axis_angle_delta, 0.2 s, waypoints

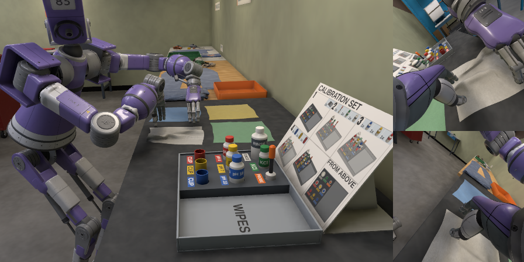R 353 159 47, 0 0 -100, -33 95 0, 58, tips 21 33 125, 21 105 124, 4 106 125, -13 106 122. L 494 233 61, 0 0 -100, -32 95 0, 54, tips 21 -37 125, 21 -106 124, 4 -106 126, -12 -107 121. Base. Camera 914 -978 480, -29 89 -36, 95 30 -3

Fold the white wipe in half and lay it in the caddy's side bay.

right position: 0.0 0.0 -1.4; rotation: 0.65 0.22 0.73 0.2; gripper: 5.8; thumb: 0.0 0.0 0.0; index: 0.0 0.0 0.0; middle: 0.0 0.0 0.0; ring: 0.0 0.0 0.0
left position: -0.5 1.4 -1.4; rotation: 0.19 0.53 -0.83 0.5; gripper: 5.5; thumb: 0.0 0.0 0.0; index: 0.0 0.0 0.0; middle: 0.0 0.0 0.0; ring: 0.0 0.0 0.0
base: 0.0 0.0 0.0
